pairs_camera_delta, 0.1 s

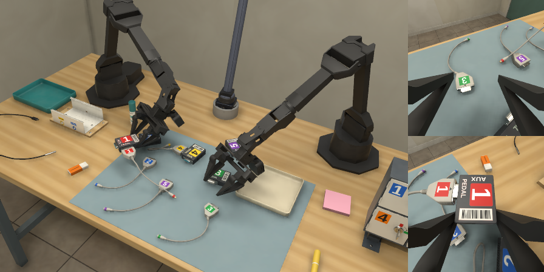R -215 15 1174, -57 79 23, -52 -56 65, 50. L 28 139 1037, -66 74 6, -51 -51 69, 66. Camera 828, 4 -78 -62

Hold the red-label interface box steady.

R: position x=-23 y=+6 z=+12 rotation rx=+0.6 ry=+6.2 rz=+4.3 grip=-11 | L: position x=+2 y=+14 z=-6 rotation rx=+2.7 ry=-3.6 rz=-6.9 grip=-1
